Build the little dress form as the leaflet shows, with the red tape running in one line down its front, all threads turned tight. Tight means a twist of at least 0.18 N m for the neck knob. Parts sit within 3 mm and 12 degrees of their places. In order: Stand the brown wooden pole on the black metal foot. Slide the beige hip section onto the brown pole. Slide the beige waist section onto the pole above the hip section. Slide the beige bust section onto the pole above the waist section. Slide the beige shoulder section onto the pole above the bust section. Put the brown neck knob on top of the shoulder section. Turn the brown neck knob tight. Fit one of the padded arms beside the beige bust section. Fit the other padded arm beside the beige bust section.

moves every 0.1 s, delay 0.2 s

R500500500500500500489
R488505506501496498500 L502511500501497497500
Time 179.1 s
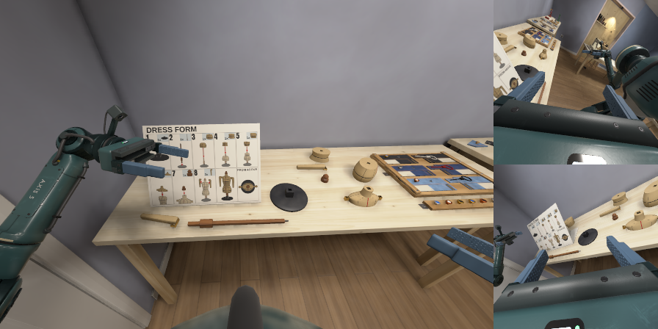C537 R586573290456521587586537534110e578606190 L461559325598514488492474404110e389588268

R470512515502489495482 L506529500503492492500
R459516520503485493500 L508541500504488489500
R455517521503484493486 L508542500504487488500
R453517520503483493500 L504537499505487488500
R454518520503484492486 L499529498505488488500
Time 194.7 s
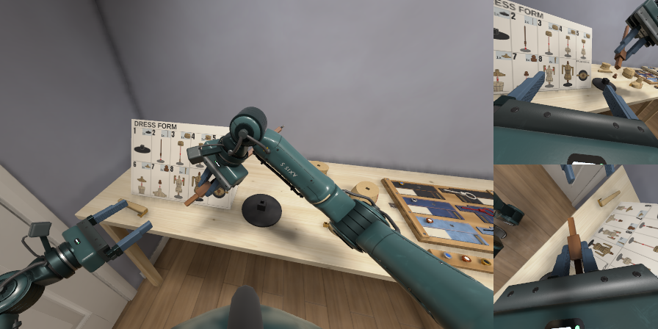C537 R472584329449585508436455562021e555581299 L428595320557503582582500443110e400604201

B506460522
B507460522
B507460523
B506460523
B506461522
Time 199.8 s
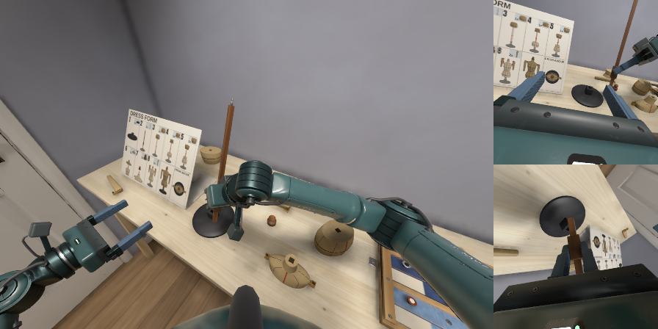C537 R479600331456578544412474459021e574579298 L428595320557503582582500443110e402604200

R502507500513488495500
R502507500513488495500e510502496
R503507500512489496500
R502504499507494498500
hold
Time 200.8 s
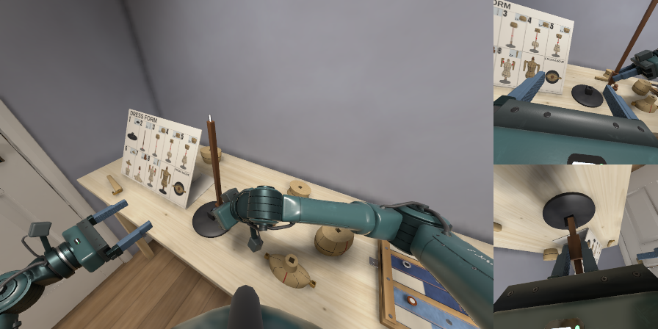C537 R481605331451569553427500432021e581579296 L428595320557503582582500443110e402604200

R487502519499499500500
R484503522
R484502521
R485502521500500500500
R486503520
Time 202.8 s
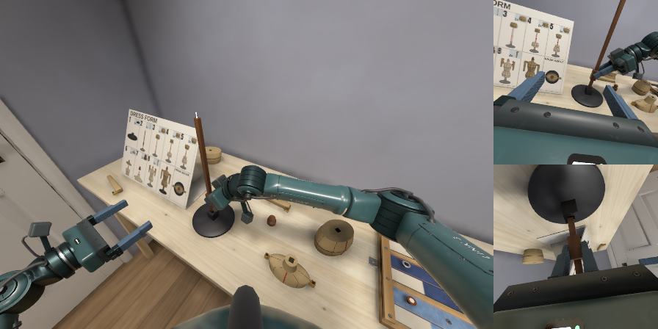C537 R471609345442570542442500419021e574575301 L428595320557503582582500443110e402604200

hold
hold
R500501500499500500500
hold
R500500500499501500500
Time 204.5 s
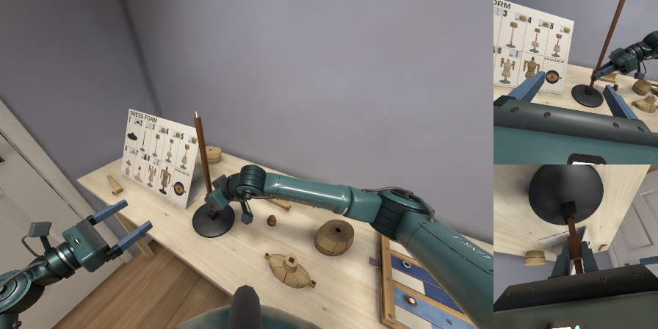C537 R471609344443571541440499420021e574575301 L428595320557503582582500443110e402604200

R500511500
R500500500
hold
R499501500500500500500
hold
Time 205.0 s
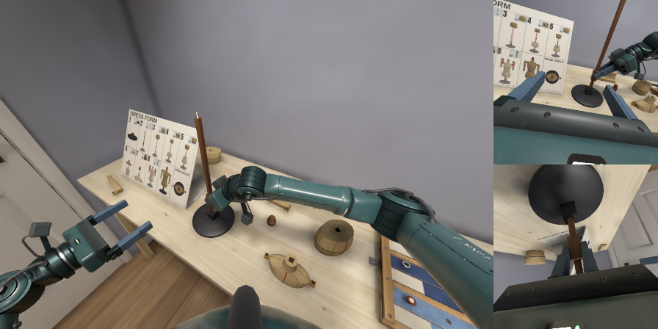C537 R471609344443571542440499420021e574575301 L428595320557503582582500443110e402604200

R500500500
hold
R501498500
R502497499500501500500
R502496499
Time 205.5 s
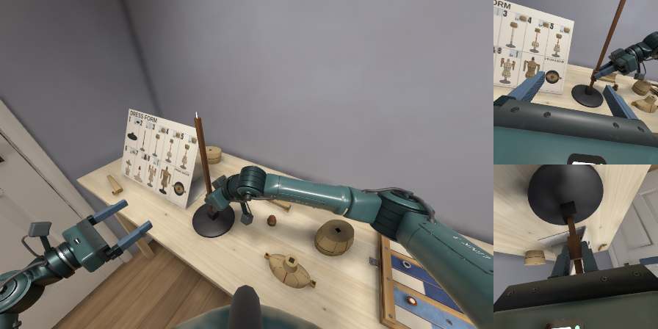C537 R471609344443571542440499420021e574575300 L428595320557503582582500443110e402604200

hold
hold
hold
R500501500501500500500
R499504500
R499506499
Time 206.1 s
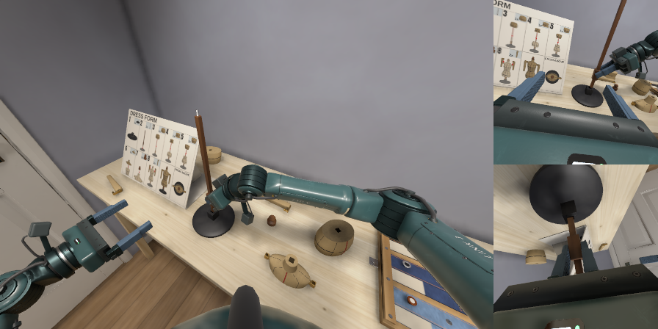C537 R472608344443571542440499420021e575574300 L428595320557503582582500443110e402604200

R500505500
R500507500
R500509500
R500512500
R500501500
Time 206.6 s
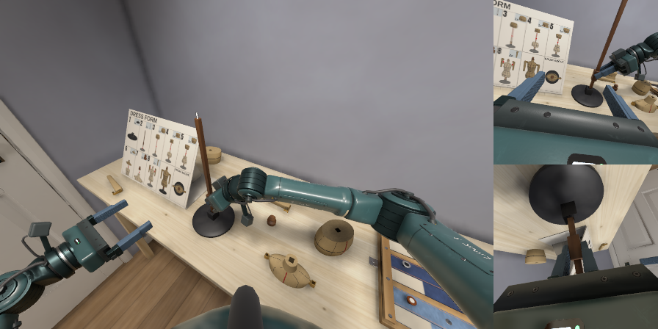C537 R471609344443570543440500420021e574575300 L428595320557503582582500443110e402604200

hold
hold
hold
hold
hold
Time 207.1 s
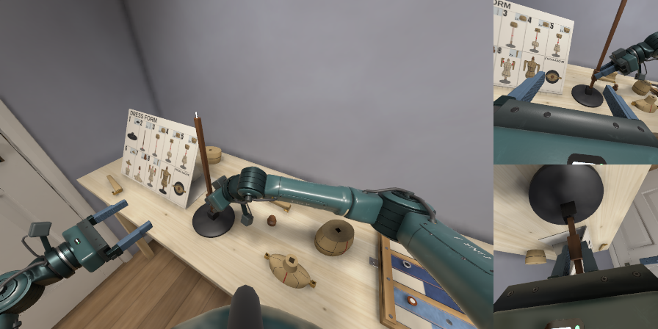C537 R471608344443570543440499420021e575575300 L428595320557503582582500443110e402604200

R500499501
R499498501499500499500
hold
hold
hold
R500500501
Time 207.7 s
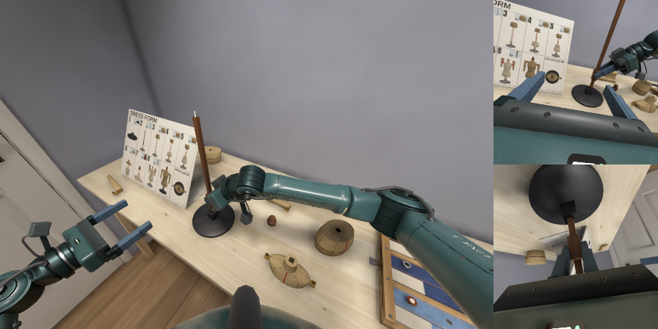C537 R471608344444571542440499420021e574574301 L428595320557503582582500443110e402604200

R500502500
R499504500
R499505500
R500507500
R501506500500500500500
R501505500
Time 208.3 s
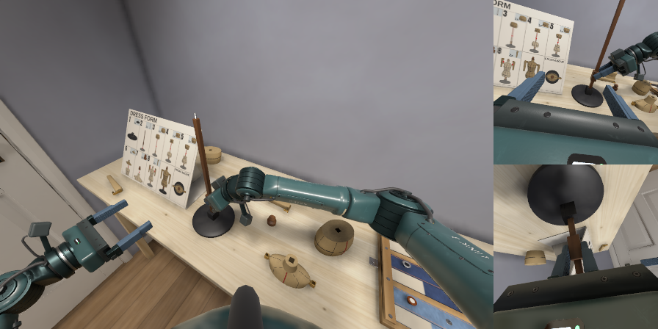C537 R471610344443571542440499420021e574575301 L428595320557503582582500443110e402604200

R500505500
R500506500500500500500
R500505500
R500504500
R500504500
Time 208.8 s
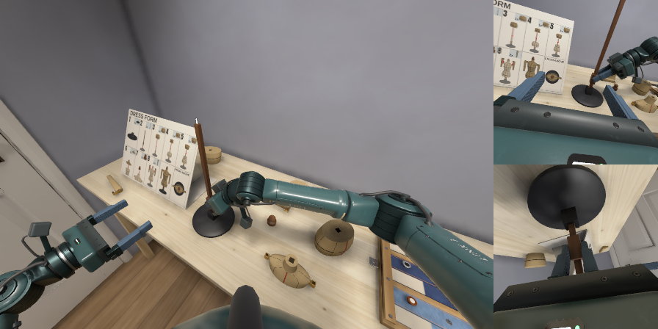C537 R471613344443570542440499420021e574576300 L428595320557503582582500443110e402604200

R500505500
R500505501
R500504501
R500505500
R500504500
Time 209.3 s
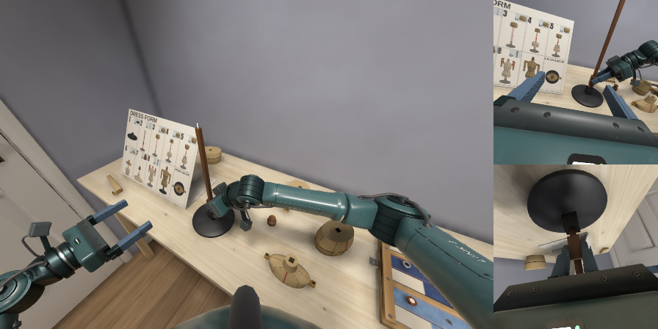C537 R471615344443570542440499420021e574577299 L428595320557503582582500443110e402604200

hold
hold
R500502501500500500512
hold
hold
R500500499
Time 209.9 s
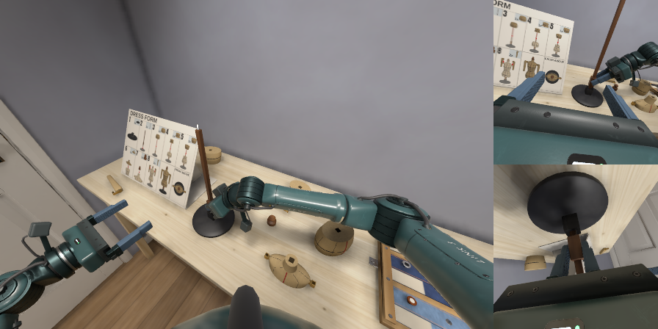C537 R471617345443570543440499420028e574578299 L428595320557503582582500443110e402604200

R506493495500500500511
R517481488
R524475485498502501510
R526479487494506500500
R526486490490510500506
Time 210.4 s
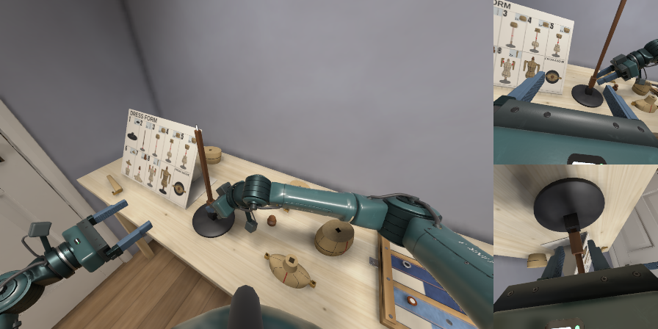C537 R475611341443570543439499420048e577577299 L428595320557503582582500443110e402604200

R525490492488512500500
R525493493487512501506
R525493493487513501500
R526493493486513500506
R525493493486512500500
